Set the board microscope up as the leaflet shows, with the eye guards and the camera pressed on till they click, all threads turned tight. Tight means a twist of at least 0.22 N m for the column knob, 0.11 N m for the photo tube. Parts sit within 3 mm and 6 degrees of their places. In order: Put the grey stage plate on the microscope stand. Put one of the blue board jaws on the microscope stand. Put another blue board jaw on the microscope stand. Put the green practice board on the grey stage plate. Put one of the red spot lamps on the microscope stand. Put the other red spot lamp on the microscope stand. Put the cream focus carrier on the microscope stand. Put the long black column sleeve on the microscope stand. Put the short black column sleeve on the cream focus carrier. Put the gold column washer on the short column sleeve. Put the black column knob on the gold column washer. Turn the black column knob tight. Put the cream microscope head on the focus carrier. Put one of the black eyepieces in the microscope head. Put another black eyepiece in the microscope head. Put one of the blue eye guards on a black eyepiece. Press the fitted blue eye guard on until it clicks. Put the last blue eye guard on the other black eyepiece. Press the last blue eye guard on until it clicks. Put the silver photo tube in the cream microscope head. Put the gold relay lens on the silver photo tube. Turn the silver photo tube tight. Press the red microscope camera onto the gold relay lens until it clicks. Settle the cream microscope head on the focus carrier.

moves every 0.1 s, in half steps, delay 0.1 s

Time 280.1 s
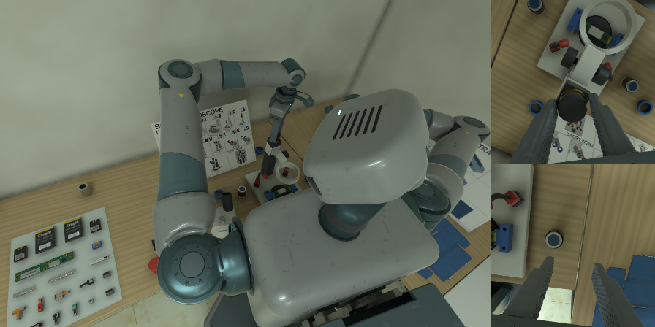C550 R599688415500600500589500545053e678619385 L540664420500600500465500406044e464589382

L500498496500358500500e508478496
L498496496502358500500
L498496496502358500500e510472494
L498498496500356500500
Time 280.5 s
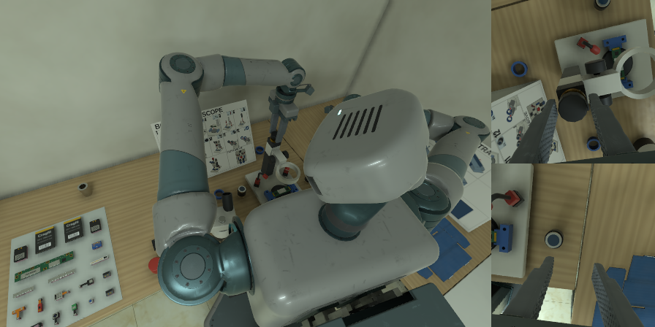C550 R599688415500600500589500545053e678619385 L540664420499600500547500412044e465584382

L498498498500352498500e514470494
L500498498500350498500
L498498498500350500500
L498498496500350500500e518466491
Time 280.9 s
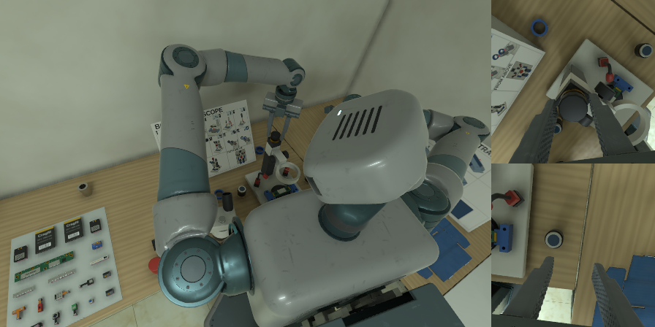C550 R599688415500600500589500545053e678619385 L540664420500600500599500490044e467578380

L498498498500350500500
L498498496500350500500e524460489
L500498496502350500500
L500496496502350500500e528458485
